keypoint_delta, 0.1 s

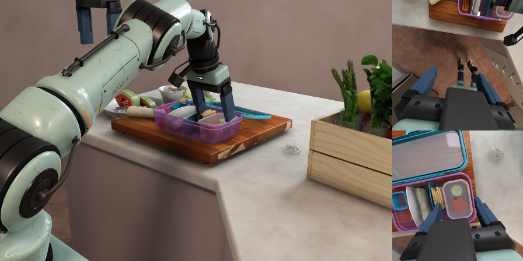R 46 335 1085, 20 95 24, 76 0 -65, 77. L -211 153 1026, 0 100 0, 73 0 -69, 94. Camera 443, 0 33 94, 100 0 0

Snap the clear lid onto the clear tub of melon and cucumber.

R500501500497500503504500497 L500500500
